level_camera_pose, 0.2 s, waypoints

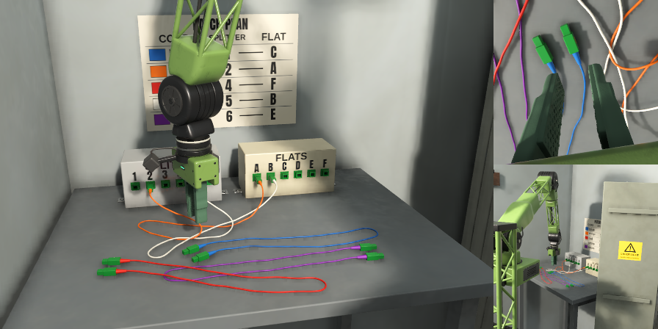R -101 378 782, 0 100 1, -51 0 86, 26. Base. Camera 444, 0 32 95, 100 1 0
R475594446500600501449500586026 B500500500

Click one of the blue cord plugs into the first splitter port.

R474595445500600501448500585026
